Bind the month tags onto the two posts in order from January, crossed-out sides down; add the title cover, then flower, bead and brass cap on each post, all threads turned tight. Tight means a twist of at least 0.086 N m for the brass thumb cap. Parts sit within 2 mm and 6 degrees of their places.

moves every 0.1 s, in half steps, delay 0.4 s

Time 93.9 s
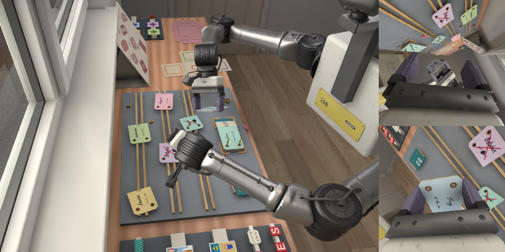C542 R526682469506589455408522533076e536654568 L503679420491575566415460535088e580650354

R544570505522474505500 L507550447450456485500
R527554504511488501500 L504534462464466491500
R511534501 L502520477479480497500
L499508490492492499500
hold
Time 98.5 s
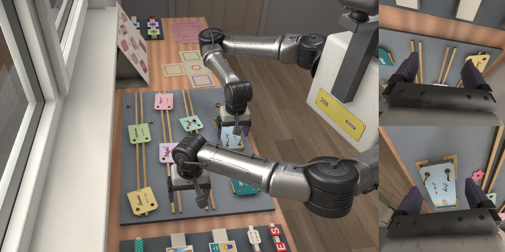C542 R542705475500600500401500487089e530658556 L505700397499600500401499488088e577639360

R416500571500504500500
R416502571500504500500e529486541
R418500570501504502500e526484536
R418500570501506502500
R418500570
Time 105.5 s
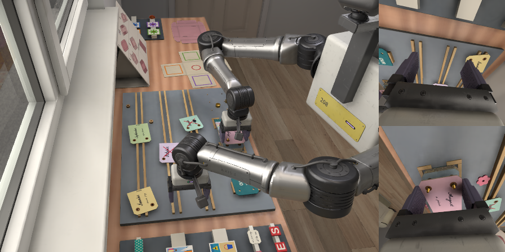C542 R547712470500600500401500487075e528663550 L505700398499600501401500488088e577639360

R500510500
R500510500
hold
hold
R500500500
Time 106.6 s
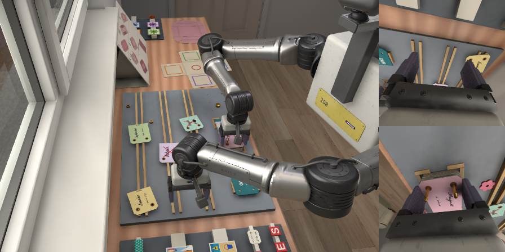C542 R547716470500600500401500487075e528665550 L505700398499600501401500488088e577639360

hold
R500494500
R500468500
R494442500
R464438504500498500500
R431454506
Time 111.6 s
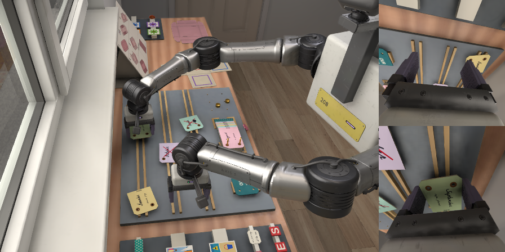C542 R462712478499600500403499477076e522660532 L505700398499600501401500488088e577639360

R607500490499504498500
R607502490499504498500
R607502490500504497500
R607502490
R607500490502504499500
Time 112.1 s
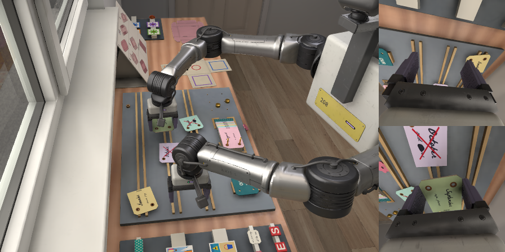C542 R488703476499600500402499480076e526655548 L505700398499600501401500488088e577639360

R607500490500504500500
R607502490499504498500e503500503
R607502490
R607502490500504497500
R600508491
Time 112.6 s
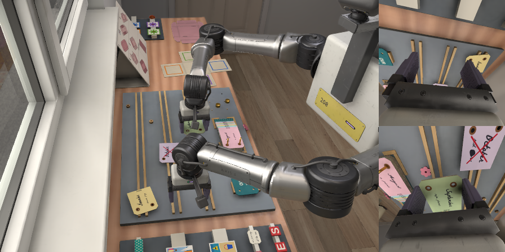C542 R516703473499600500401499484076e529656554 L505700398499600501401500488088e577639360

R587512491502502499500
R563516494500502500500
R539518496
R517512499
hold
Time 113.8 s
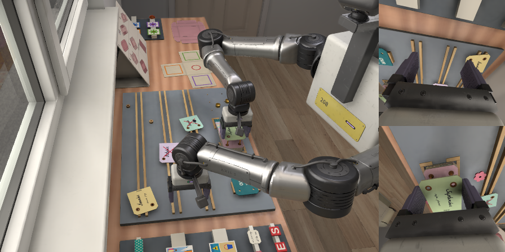C542 R547707471500600500401500487076e527660550 L505700398499600500401500488088e577639360

R501512502
R500512500
R500510500
R500510500
R500512500
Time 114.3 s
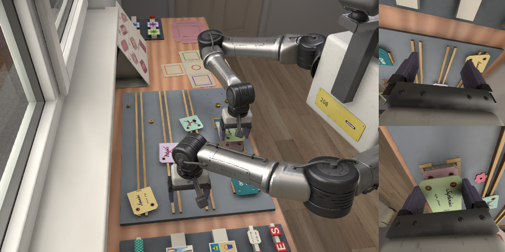C542 R547709470500600500401500487076e528662550 L505700398499600500401500488088e577639360

R500512500
R500510500
R500510500
R500510500
R500512500
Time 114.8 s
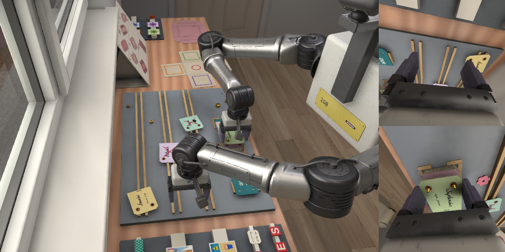C542 R547712470500600500401500487076e528663550 L505700398499600501401500488088e577639360

R500512500
R500510500
R500506500
hold
R500500500
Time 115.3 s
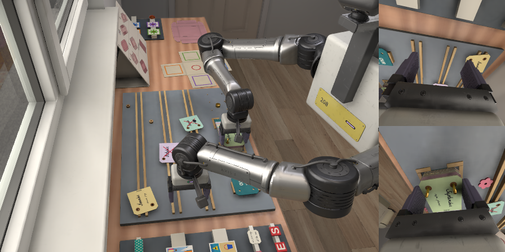C542 R547715470500600500401500487076e528665550 L505700398499600501401500488088e577639360

hold
R500500500500502500513
hold
R500500500500500500500
hold
hold
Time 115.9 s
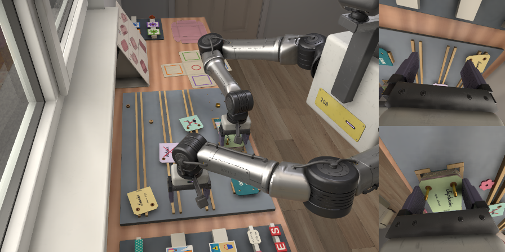C542 R547716470500600500401500487076e528665550 L505700398499600501401500488088e577639360

hold
R500494500
R500470500
R500444500e493466498
R498440501e493460498
R498454501
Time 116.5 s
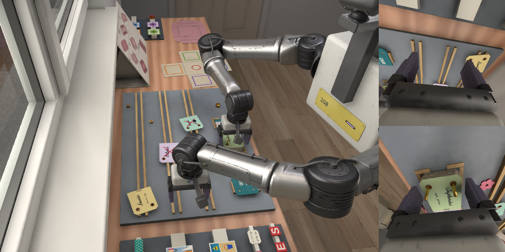C542 R547716470500600500401500487089e528665550 L505700398499600501401500488088e577639360

R500476500
hold
hold
hold
B500498496
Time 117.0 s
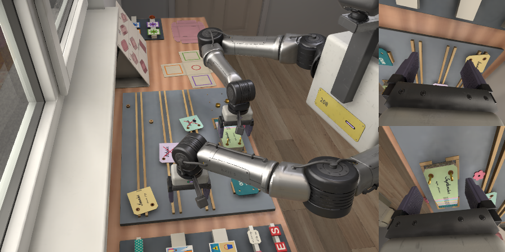C542 R547704471500600500401500487089e527658550 L505700398499600501401499488088e577639360

B499493483
B496486465
L499500508500500500500 B494479448
B495473438
B496471433
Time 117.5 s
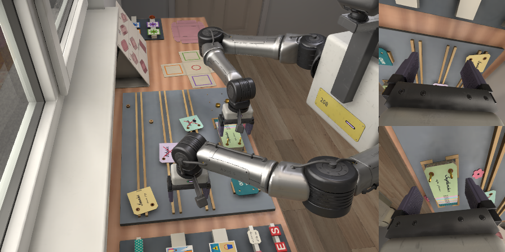C542 R547704472500600500401500489089e528658553 L504700400499600500401500490088e575639362

B496473436
B498477444
B500482459
B500490477
hold
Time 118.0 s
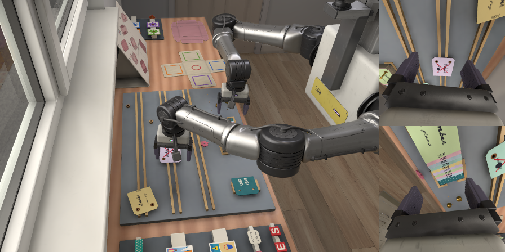C542 R548703504500600500400500508089e543658582 L492699442500600500400499509088e557639386

hold
L500502494
hold
hold
hold
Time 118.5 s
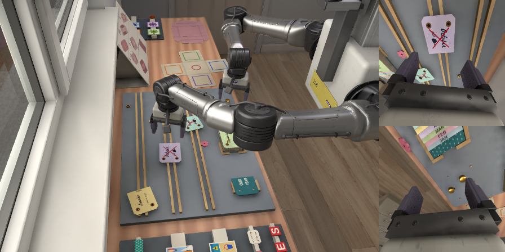C542 R551704520500600500402500518089e557658601 L489700463500600500402500519088e545639406

hold
hold
hold
hold
L500532494500482500500
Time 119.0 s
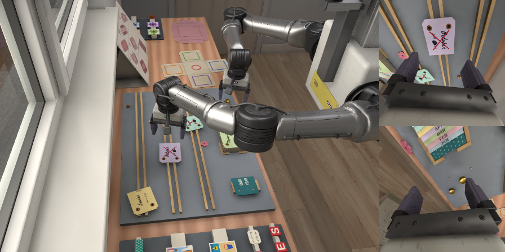C542 R551704519500600500402500518089e556658601 L489700463500600500402500519088e545639405

L502562487500466500500
L504566486499464498500
L503544492499474498500
L499522496500486500500
L499508498
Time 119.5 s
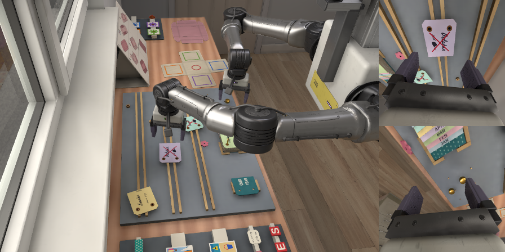C542 R550704520500600500402500518089e556658601 L489706462500600500400500507088e545643405

hold
hold
L500516518500498500500
L502532533500496500500
L503538531e493516532
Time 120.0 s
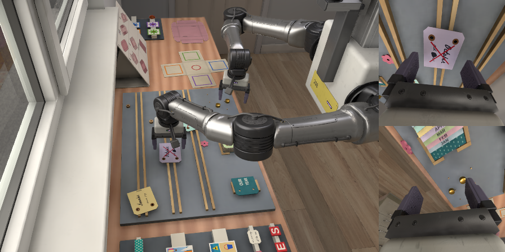C542 R551704520500600500402500518089e556658601 L489712461500600500400500495088e545646405

L500532516
L498518504
hold
hold
L500500500
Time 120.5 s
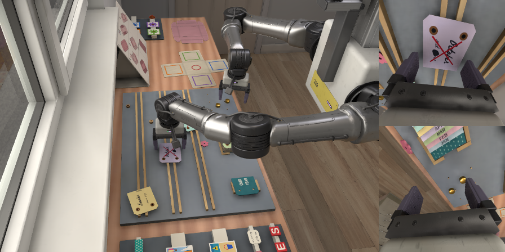C542 R551704520500600500402500518089e556658601 L489719466500600500400500493088e544649410

L500500500500500500481
hold
hold
hold
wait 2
R496496498497502500500 L500494500
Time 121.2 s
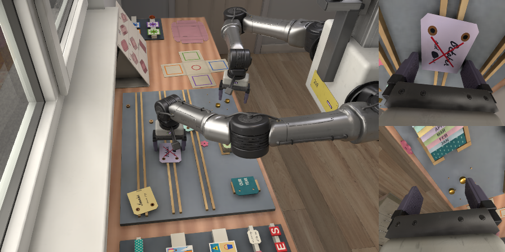C542 R551704520500600500402500518089e556658601 L489720466500600500400500493085e544650410

R474482488486514502500 L500466500
R451464476470526502500 L500432500506504500500
R430448467459536501500 L501404504521516503500
R419440461452542496500 L502396509536532506500e513464441
R417436458448544489500 L505400512550544512500
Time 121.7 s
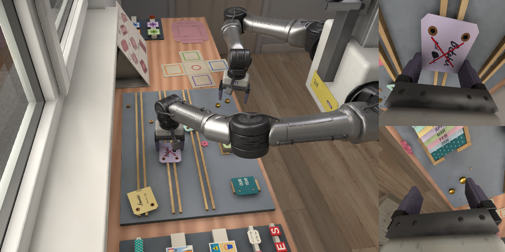C542 R550703519500600499402500519089e557658601 L489719466500600500400500493075e544650410

R418436459447542484500 L506410513558552519500
R418434459446540480500 L507418515563554528500
R419434461448536476500 L506422513565552534500
R418432462448534470500 L506422513563548541500
R418432462449530465500 L506422510562542545500e528552450
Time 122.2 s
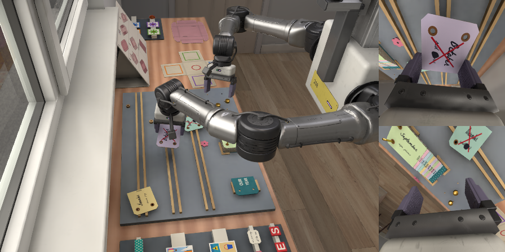C542 R531688510497592460415518549089e559658604 L490694468497596529402492517075e548643394

R419432461449526459500 L506420510561536550500
R421430462450524456500 L506418510562532555500
R421430462451520452500 L506420510561526559500
R420432465453514448500 L505420509560520562500
R421430462453510445500 L506424508556512560500e514580514
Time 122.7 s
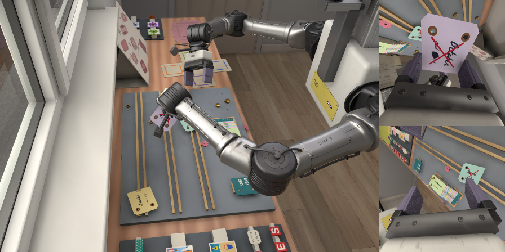C542 R509671500500565424443563553089e555663598 L492673471492563577427444539075e555656379

R425434459456506448500 L504432505551506554500e512574524
R444448443466502458500 L504450502539502543500e508560525
R466468432477500470500 L504468502527500529500
R486484438489500483500 L501484502514498514500
R498496457
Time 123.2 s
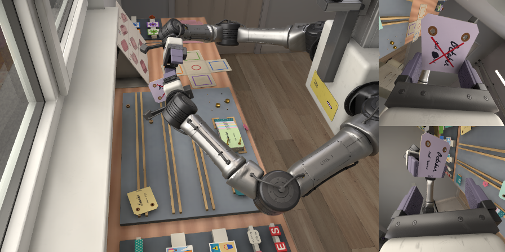C542 R490654491508529405483595527089e547667584 L493654473489516598470405512075e559672379

R500500479500500500500
hold
hold
hold
R503502485
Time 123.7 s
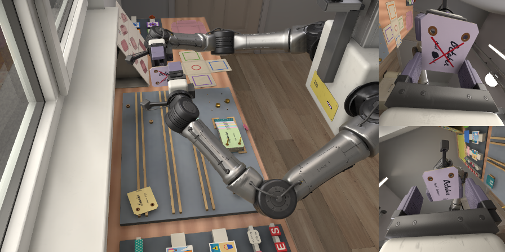C542 R482646477512508401507599509089e540667567 L494646473488492599493401491075e560682383

R505502472
R504500468
R502500477
R501500489
hold
R500500500
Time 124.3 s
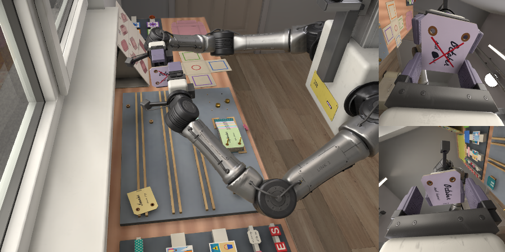C542 R483647473512508401507599509089e540667564 L494646473488493599493401492075e560682383

hold
R500500500500500500481
hold
hold
hold
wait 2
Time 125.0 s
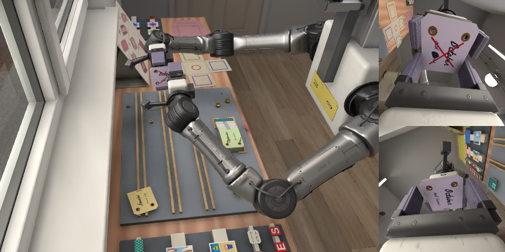C542 R483647470512508401507599509089e539667563 L494646473488493599493401492075e560682383

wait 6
R500498500 L500502500500500500513
hold
hold
hold
hold
hold
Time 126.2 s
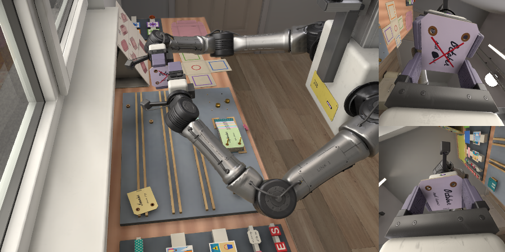C542 R483647471512508401507599509075e539667563 L494646473488492599493401491075e560682383

R506506513502500506500 L503500482
R516516537511498517500 L507502447
R538534541526494536500 L510514416492502491500
R565556518541488554500 L512532400482502479500e538476428
R583570492550480565500 L511548399468498462500e538448418
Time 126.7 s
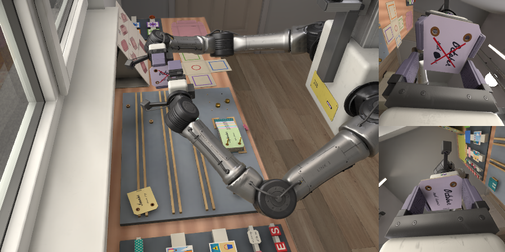C542 R483647471512509401505599509075e540667564 L494646472488492599493401491088e561682383

R588574486551472567500 L508564404452494447500
R587574489553464565500 L504574412444488437500
R586574493553460560500e497456508 L505578420441482434500
R587572491554454557500 L505580420438474437500
R587570491554450551500 L505578417438468440500
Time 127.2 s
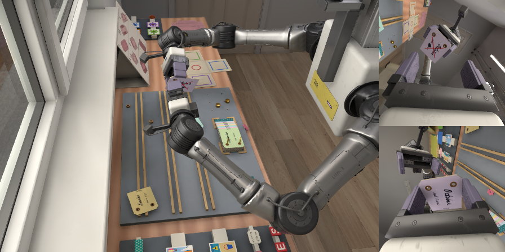C542 R500661475511547413458582539075e543663577 L497656448487517598468406513088e570674365

R587570491556446544500 L505576414438460445500e509444482
R587568494555442537500 L505574414437456451500e505446488
R587568494556438531500 L507572415437452457500
R587568494556436526500 L507572415436446462500
R579568493550444518500 L507568415437444469500
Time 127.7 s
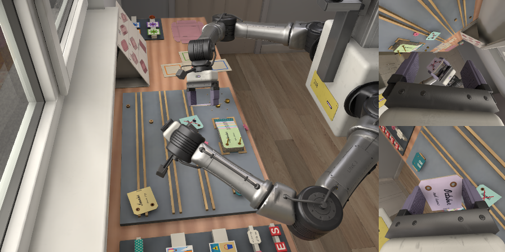C542 R522680473506587450411527537075e540652574 L498676426491571570419454536088e574658357

R563574494538458510500 L505562420441446477500
R544570496524474503500 L504550434450454485500
R527554498511488501500 L504536455464468491500
R513534500 L502522475479482497500
L499508490492492499500
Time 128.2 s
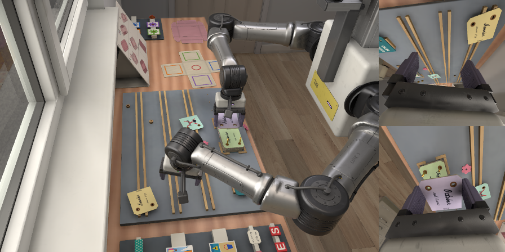C542 R543699471500600495400500492075e536648555 L500694404498598518400497504088e573650357

L499502498497498500500
hold
hold
R500502500
R499504498500502500500
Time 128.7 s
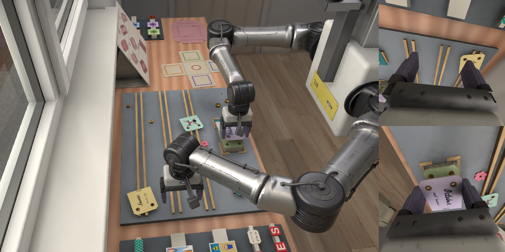C542 R547707471500600500401500487075e535652551 L500700397500600500401500488088e572649358

R499508498
R502510499
R500512500
R500512500
R500512500
R500512500
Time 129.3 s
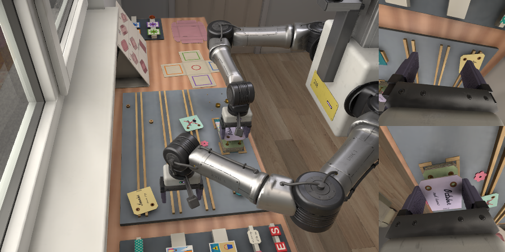C542 R547707471500600500401500488075e535652551 L500700397500600500401500488088e572649358

R500512500
R500512500
R500512500
R500510500
R500510500
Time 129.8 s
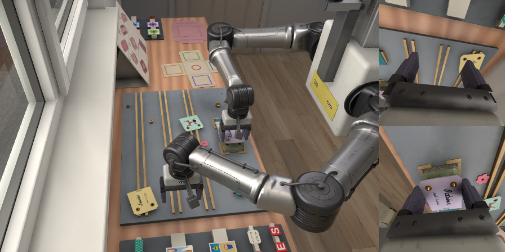C542 R547711471500600500401500488075e535654551 L500700397500600500401500488088e572649358

R500512500
R500510500
hold
hold
hold
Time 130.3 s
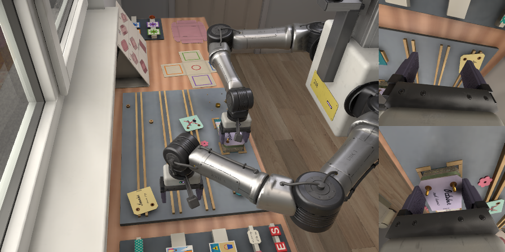C542 R547714471500600500401500488075e536656551 L500700397500600500401500488088e572649358

R500500500500500500513
hold
hold
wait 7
R500482500 L483502504500496500500
R498452501 L452508512500488500500
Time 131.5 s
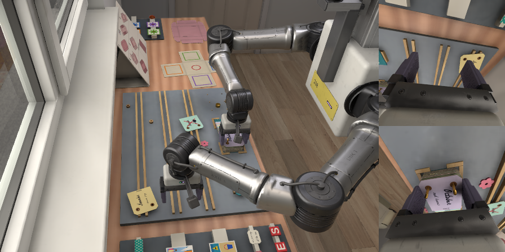C542 R547715471500600500401500488083e536657551 L500700397500600500401500488088e572649358

R486438520 L422514519500480500500e447502561
R468446551 L402518523500474500500e431502585
R454466576 L402528523500474500500
R447484589e519482587 L413544521498478501500
R447492592 L436546515498482501500
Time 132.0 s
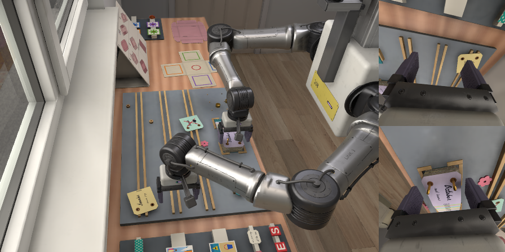C542 R547709471500600500401500488088e536652553 L494701398500600500402500483088e565650365

R444496592 L460542508498488501500
R444498592 L479528503
R446496591
R446496591
R443494591
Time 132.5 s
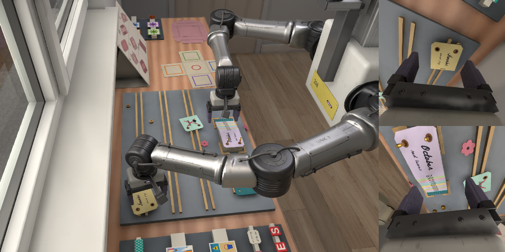C542 R535702489500600500401500488088e539648570 L474709403501600500406501465088e553654385

R442494592
R444494592
R449496588
R451496581
R459496566e519492526
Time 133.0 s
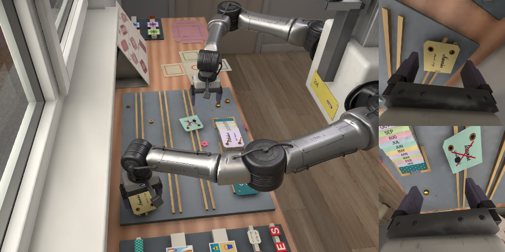C542 R519701516500600500401500488088e550647593 L471712404500600500407500463088e551656389

R471498546
R482498526
R493500511
hold
hold
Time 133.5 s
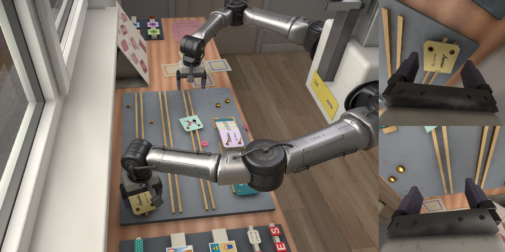C542 R508700535500600500401500488088e555646601 L471712404500600500407500463088e551656389

hold
hold
R500502500
hold
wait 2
L503518500500498500500
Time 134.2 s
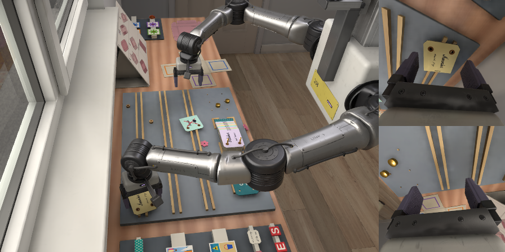C542 R506699538500600500401500488088e556646602 L471712404500600500407500463088e551656389

R502500499 L506536500500496500500
L506540500
L503530500
L500516500
R497500500
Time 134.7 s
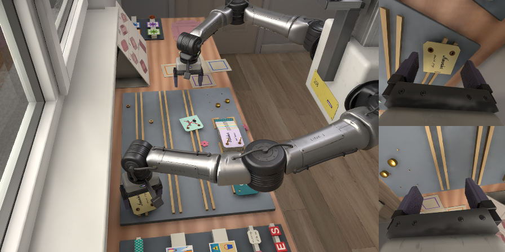C542 R506700538500600500401500488088e556646602 L472716404500600500408500461088e551657389

hold
hold
L500500500500500500481
hold
hold
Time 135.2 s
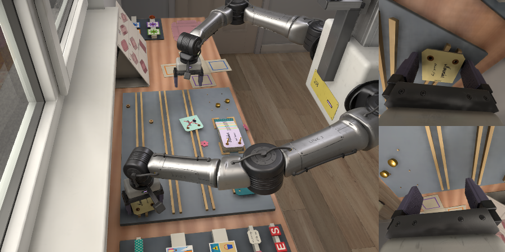C542 R506700538500600500401500488088e556646602 L472720404500600500408500461088e551660389

hold
hold
hold
L500494500
L501468502
L504438505
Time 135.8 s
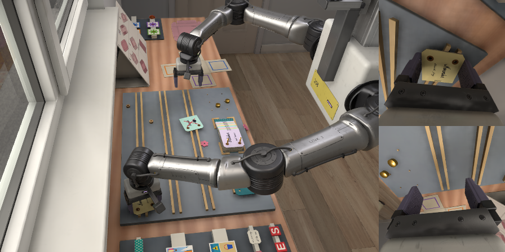C542 R506700538500600500401500488088e556646602 L472720404500600500408500461075e551660389

L521422519500502500500
L542428537500504500500
L566456556502506499500
L580484569502508499500e524486454
L584498573502510499500e523494462
